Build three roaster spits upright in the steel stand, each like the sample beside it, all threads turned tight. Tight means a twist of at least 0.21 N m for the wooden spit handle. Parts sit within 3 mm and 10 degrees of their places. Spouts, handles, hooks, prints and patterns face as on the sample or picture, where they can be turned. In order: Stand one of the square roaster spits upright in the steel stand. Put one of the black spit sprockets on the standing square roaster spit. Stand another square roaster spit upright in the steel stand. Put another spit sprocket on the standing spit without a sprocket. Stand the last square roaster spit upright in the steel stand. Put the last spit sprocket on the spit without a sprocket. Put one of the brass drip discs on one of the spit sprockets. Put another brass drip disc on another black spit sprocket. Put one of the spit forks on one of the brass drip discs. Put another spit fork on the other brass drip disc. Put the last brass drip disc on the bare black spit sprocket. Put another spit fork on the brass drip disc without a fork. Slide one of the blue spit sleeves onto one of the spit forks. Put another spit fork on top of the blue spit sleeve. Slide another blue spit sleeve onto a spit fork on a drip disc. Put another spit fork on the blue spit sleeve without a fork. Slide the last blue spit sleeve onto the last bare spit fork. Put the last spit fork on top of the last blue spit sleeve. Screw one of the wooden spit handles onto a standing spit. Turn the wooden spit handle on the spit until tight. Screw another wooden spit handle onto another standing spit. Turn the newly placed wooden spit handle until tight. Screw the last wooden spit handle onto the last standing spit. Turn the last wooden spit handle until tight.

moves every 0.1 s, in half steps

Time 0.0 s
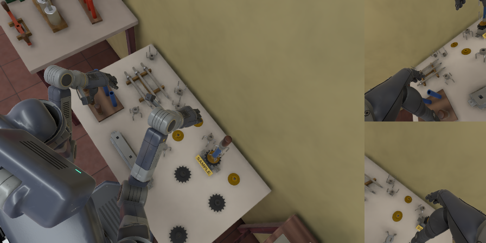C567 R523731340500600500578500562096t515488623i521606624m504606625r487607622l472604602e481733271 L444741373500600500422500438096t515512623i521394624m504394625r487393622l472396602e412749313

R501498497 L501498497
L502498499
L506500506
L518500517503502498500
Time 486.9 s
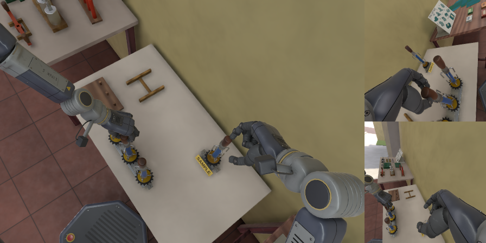C567 R544637287457590505512500599023t515520624i515574625m507543574r490540566l478539560e557639198 L471720320500600500401500511022t515473624i524435626m506435625r490457555l478458551e399610345

hold
Le490512501
hold
Le485516500
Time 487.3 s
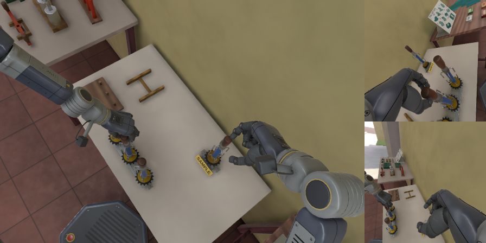C567 R544637287457590505512500599023t515520624i515574625m507543574r490540566l478539560e557639198 L471720320500600500401500510022t515473624i524435626m506435625r490457555l478458551e397612345

Le481520500
Le477522499
Le479526498
Le476528497
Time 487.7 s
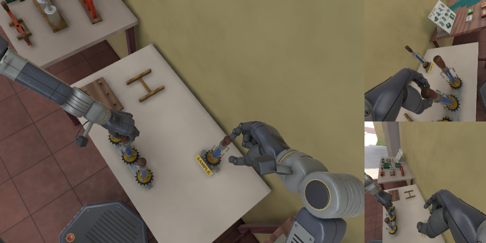C567 R544637287457590505512500599023t515520624i515574625m507543574r490540566l478539560e557639198 L471720320500600500401500510022t516473624i524435626m506435625r490457555l478458551e390618345

L499500498e472536496
Le464546492
Le456558487
Le449574478
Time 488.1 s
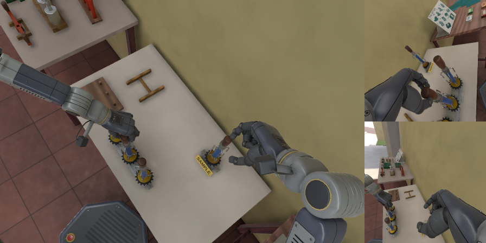C567 R544637287457590505512500599023t515520624i515574625m507543574r490540566l478539560e557639198 L472720320500600500401500510022t516473624i524435626m506436625r490457555l478458551e382629343

Lt501490497i500505498m500505498e457570476
Lt500498500i500501500m500501500
Lt500501500i500499500m500499500
Lt500502500i499497500m500497500
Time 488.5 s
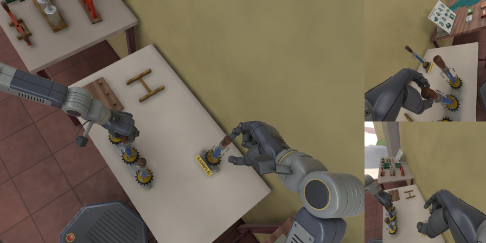C567 R543637287457590505512500599023t515520624i515574625m507543574r490540566l478539560e557639198 L471720320500600500401500511025t516474624i524434626m506435626r490457555l478458551e376638339

Lt500503500i499496500m500496500
Lt500506500i500493500m500493500r500501501l500501501
L497492499t500513500i500486500m500486500r500501502
L497476497t500514500i500485500m500485500r500500505l501502505
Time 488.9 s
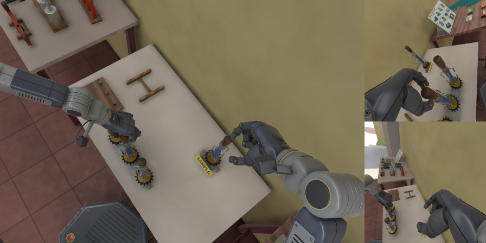C567 R544637287457590505512500599023t515520624i515574625m507543574r490540566l478539560e557639198 L472720320500600500401500511041t515481624i524425626m506426626r490458556l478459552e376637339

L495464497i500490500r500501504l501501503
L487462500r500502506l501501506
L475466501r500501505
L454474506r500501505l501500504e453472485
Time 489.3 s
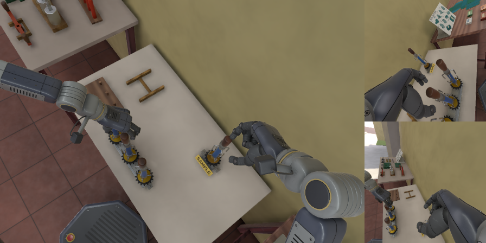C567 R544637287457590505512500599023t515520624i515574625m507543574r490540566l478539560e557639198 L469712321500600500401500511061t515491624i524416626m507415626r490460563l478461558e372631339

L436480510r500500502e440474475
L426486511r500500501l500500501e434470468
L419490511e432464463
L418492511e434468456
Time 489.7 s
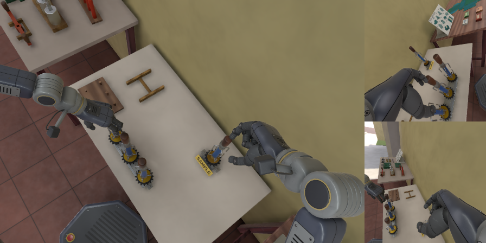C567 R543637287457590505512500599023t515520624i515574625m507543574r490540566l478539560e557639198 L456709323500600500401500511061t515492624i524416626m507415626r490460566l479461560e357625332

L418494513500500500500e431478446
L414496512
L414498512
L422498512e442504430
